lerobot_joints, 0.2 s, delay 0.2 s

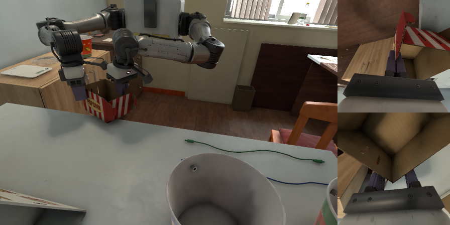R joints 85 24 -82 75 85 -88 111, 631 -109 931, 5 10 -99, 87 49 9, 45. L joints 81 17 -75 77 90 -93 -58, 581 21 942, -10 -20 -97, 89 -46 0, 1. Torso joints 251. Base. Camera 1188 298 1250, -84 -14 -52, -19 98 5
{"right_j1.pos": 84.6, "right_j2.pos": 24.1, "right_j3.pos": -81.8, "right_j4.pos": 75.5, "right_j5.pos": 85.4, "right_j6.pos": -88.3, "right_j7.pos": 111.1, "right_grip.pos": 48, "left_j1.pos": 80.9, "left_j2.pos": 16.6, "left_j3.pos": -74.9, "left_j4.pos": 77.2, "left_j5.pos": 89.6, "left_j6.pos": -93.2, "left_j7.pos": -57.9, "left_grip.pos": 1, "t1.pos": 251.3, "forward.pos": 0.0, "left.pos": 0.0, "turn_left.pos": 0.0}

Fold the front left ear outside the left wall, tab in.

{"right_j1.pos": 88.3, "right_j2.pos": 26.1, "right_j3.pos": -80.4, "right_j4.pos": 78.2, "right_j5.pos": 87.5, "right_j6.pos": -93.6, "right_j7.pos": 102.0, "right_grip.pos": 48, "left_j1.pos": 81.2, "left_j2.pos": 16.2, "left_j3.pos": -75.4, "left_j4.pos": 77.2, "left_j5.pos": 89.3, "left_j6.pos": -93.6, "left_j7.pos": -57.7, "left_grip.pos": 1, "t1.pos": 251.3, "forward.pos": 0.0, "left.pos": 0.2, "turn_left.pos": 0.0}
